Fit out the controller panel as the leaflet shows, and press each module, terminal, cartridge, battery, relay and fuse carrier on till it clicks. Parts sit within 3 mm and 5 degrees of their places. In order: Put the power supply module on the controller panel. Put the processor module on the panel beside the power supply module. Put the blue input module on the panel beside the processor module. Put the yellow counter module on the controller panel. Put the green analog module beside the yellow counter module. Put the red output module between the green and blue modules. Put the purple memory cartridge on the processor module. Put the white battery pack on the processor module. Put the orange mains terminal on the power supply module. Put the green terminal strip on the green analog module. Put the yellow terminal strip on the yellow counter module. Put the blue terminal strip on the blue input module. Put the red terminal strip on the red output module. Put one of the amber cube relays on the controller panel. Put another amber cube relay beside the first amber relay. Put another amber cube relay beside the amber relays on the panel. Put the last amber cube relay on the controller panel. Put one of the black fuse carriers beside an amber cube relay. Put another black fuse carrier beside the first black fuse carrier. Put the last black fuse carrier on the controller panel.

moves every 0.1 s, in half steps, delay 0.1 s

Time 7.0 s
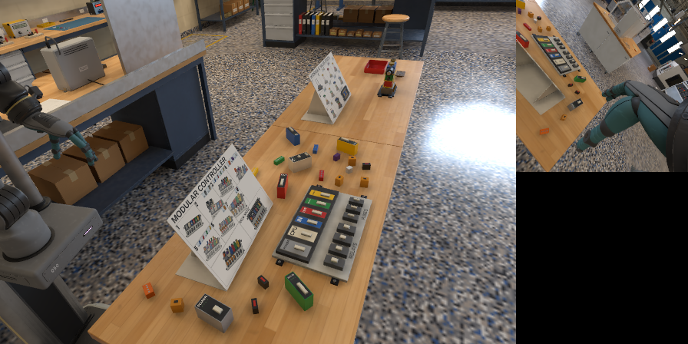C536 R386595398500600500598500480081t513490603i518589604m503590605e291582416

B506420573
B506419574
B506419575
B506419574
B506420574
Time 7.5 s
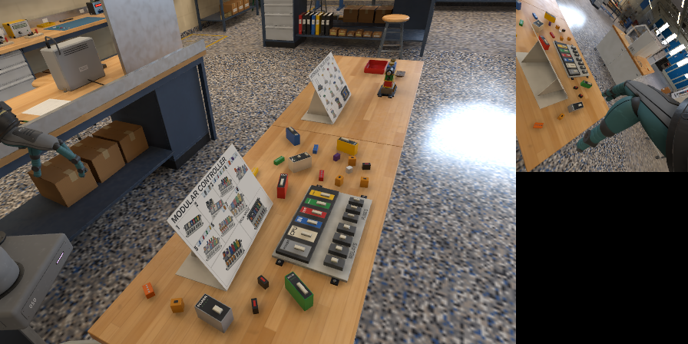C536 R385595384500600500600500506081t513490603i518589604m503590605e289582377

B506421573
B506422572
B506424570
B505426568
B505428566
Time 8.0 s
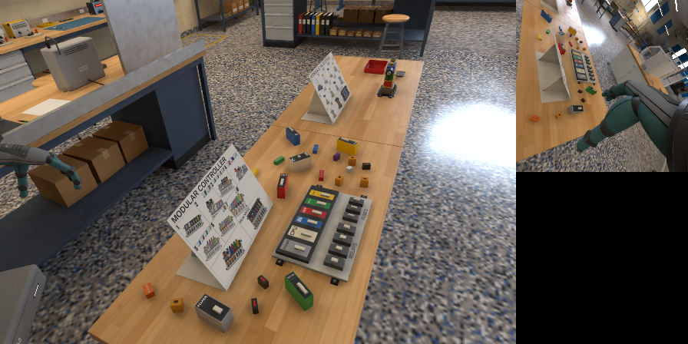C536 R388595371500600500595500530081t513490603i518589604m503590605e297582341

B504430564
B504433562
B504437558
B504441555
B503444551
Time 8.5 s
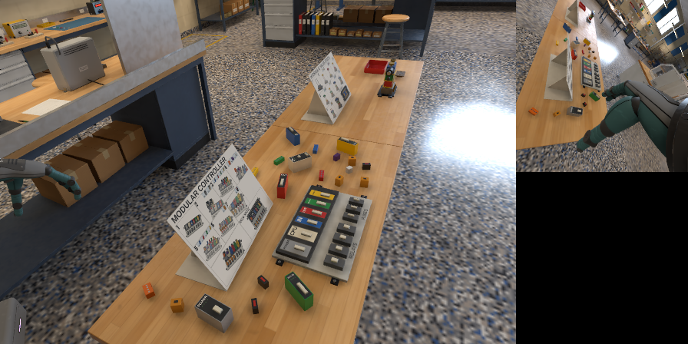C536 R393595361500600500587500550081t513490603i518589604m503590605e310582312

B502448547
B502453543
B502458539
B502462535
B501467530
